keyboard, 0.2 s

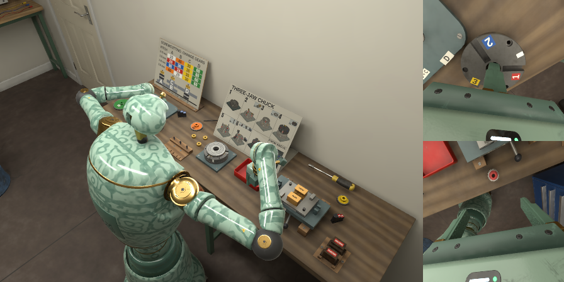R 149 999 722, 0 100 -1, 61 0 -80, 104. L -372 1169 1341, 1 100 0, -14 0 -99, 0. Base. Camera 1212, -2 71 71, 100 3 0

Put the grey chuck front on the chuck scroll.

L> d1 f12
